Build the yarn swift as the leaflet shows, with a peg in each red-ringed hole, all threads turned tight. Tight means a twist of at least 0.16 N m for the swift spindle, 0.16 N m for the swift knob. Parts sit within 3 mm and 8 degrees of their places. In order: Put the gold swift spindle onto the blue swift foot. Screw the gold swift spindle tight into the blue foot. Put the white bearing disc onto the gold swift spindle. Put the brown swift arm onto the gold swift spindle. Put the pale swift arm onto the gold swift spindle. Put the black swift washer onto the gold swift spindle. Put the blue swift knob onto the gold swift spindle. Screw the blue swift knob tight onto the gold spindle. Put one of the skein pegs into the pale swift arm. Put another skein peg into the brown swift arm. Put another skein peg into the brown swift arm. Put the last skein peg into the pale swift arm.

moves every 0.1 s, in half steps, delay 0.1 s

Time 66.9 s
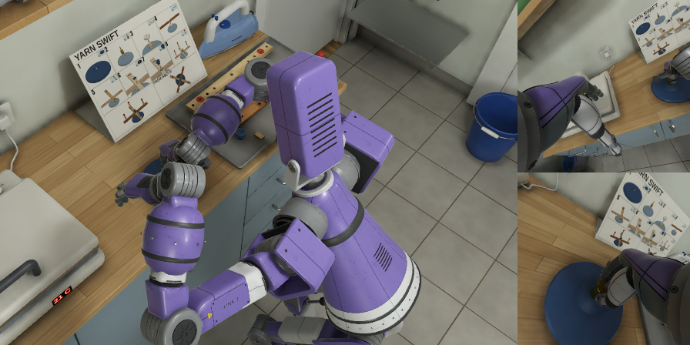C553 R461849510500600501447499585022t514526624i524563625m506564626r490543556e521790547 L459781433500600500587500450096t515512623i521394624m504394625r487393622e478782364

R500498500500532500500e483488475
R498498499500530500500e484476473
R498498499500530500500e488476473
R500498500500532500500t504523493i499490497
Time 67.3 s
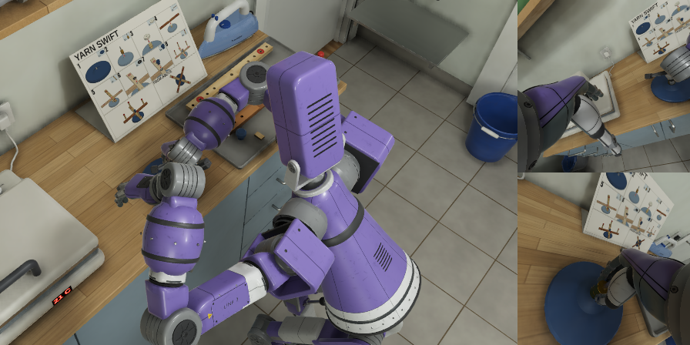C553 R461849510500600500465500594022t514527624i523563625m506564625r490543556e517789542 L459782433500600500587500451096t515512623i521394624m504394625r487393622e477782364

R500498500500530500500t505526492i498488496m500486494e487486475
R500498500500532500500t506529490i498487495m500484493e488480473
R501498498500532500500t507530489i498487495m499483492e489476471
R501498498500526500500t508530489e490480474
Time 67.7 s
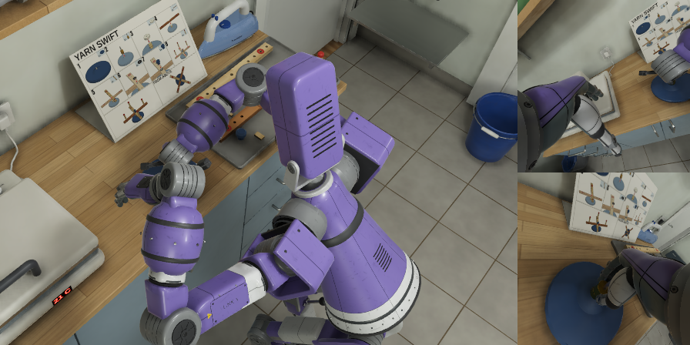C553 R461849510500600500489500599021t512527624i524563625m506564626r490543556e515785537 L459781433500600500587500451096t515512623i521394624m504394625r487393622e477782364

R501498498500514500500t509530489m499483492
hold
R500498500
hold
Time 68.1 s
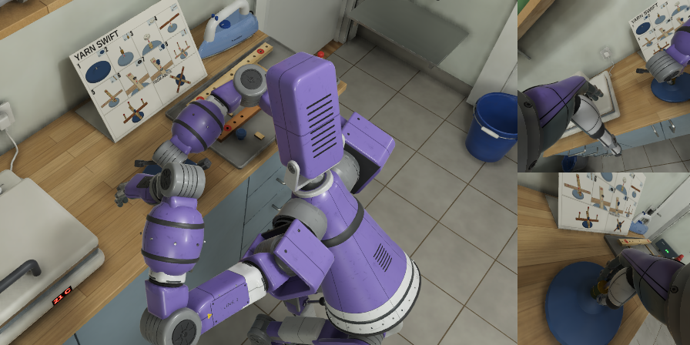C553 R461849510500600500501500600021t511527624i525562625m506564625r490543556e514783534 L459781433500600500587500451096t515512623i521394624m504394625r487393622e477782364

Rt506518495i498492498m500490496
R500498500500498500500t501503500i500499500m500498500
R500498500500494500500t500499500i500501500m500501500
R500498500500484500500t500499500i500501500m500501500
R501500498500468500500t500499499i500502499m500502499
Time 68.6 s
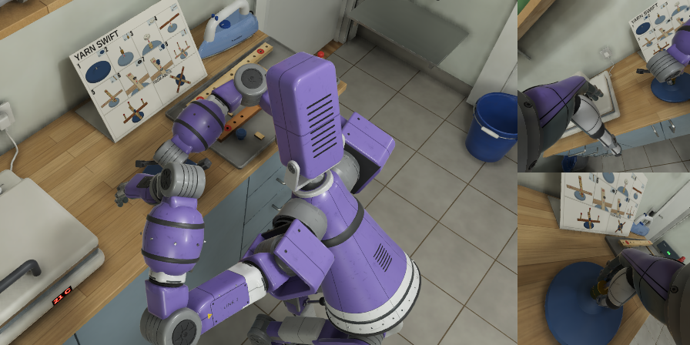C553 R461849510500600500499500600024t511526624i525564625m506565626r490543556e514783534 L459781433500600500587500451096t515512623i521394624m504394625r487393622e477782364

R501500498500442500500t500498500i500502500e525482533
R500500500500424500500t501496500i499506500m500506499r500499503
R500500500500416500500t503497501m500505500r500499505
R503502499500414500500t503499500m501503500r500499505e548488559
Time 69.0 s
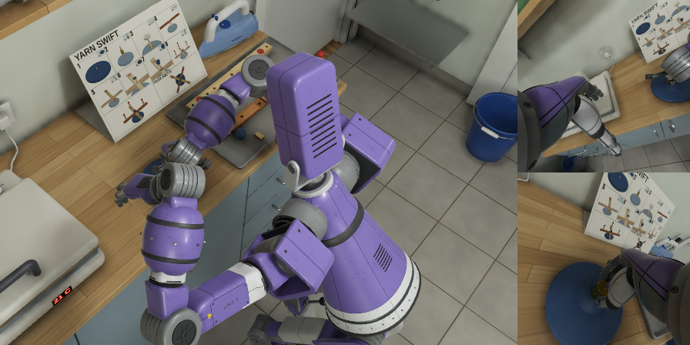C553 R461849509500600501455500589032t511522624i524569625m506570625r490542557e518780540 L459781433500600500587500451096t515512623i521394624m504394625r487393622e477782364

R503500499500416500500t503500500r500499506
R502498501500430500500r500499505
R502500501498460499500r500499504
hold
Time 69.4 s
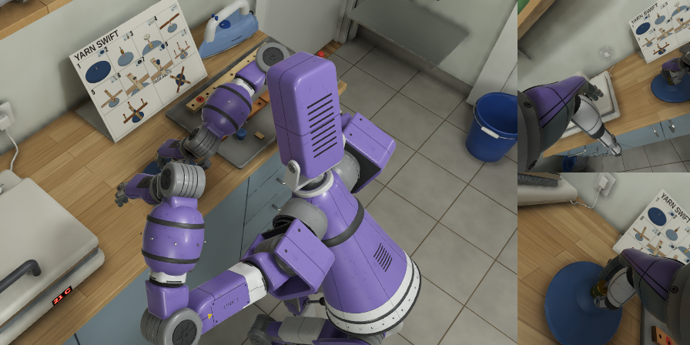C553 R462849509500600501415499553034t515522624i524571625m507572625r490541565e528779552 L459781433500600500587500451096t515512623i521394624m504394625r487393622e477782364

hold
hold
hold
R499500502
R499502502
